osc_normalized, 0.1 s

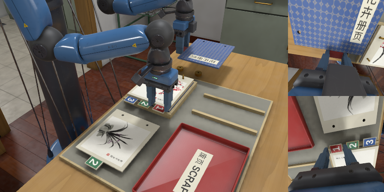R 435 -61 64, 0 0 -100, -100 -1 0, 45. L 351 264 88, 0 0 -100, 1 -100 0, 39. Base. Camera 747 -600 558, -45 66 -60, 84 54 -4

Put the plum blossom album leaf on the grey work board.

[-0.002, -0.001, -0.024, 0.000, 0.000, 0.000, 0.05, 0.000, 0.000, 0.000, 0.000, 0.000, 0.000, 0.37, 0.000, 0.000, 0.000]
